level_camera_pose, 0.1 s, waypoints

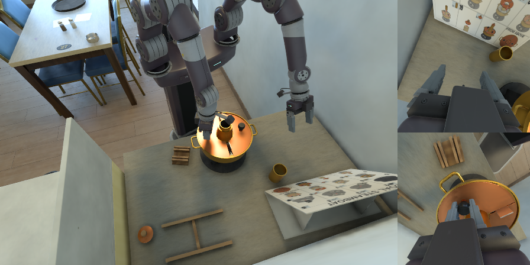R 2 686 458, 0 100 0, 18 0 98, 28. L 401 699 498, 22 87 -45, -90 0 -44, 84. Base. Camera 877, -4 83 56, 100 5 0
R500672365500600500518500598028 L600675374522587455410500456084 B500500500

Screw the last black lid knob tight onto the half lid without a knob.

R500672364500600500513500599040
